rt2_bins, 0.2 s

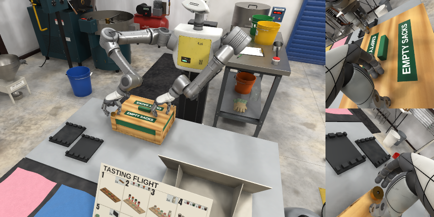R 658 -336 130, 0 0 -100, 36 -93 0, 44, tips 14 21 134, 26 81 135, 6 81 135, -11 43 71. L 547 -73 129, 1 -1 -100, -44 90 -1, 49, tips 13 -18 134, 25 -83 135, 7 -83 135, -11 -84 131. Base. Camera 1509 256 918, -76 -25 -60, -33 94 2

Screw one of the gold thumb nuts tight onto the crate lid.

0 128 128 128 128 128 128 154 129 130 128 128 126 128 128 126 128 128 128 128 128 128 128 128 128 128 171 128 128 128 128 128 128 128 128 128 128 128 128 128 128 128
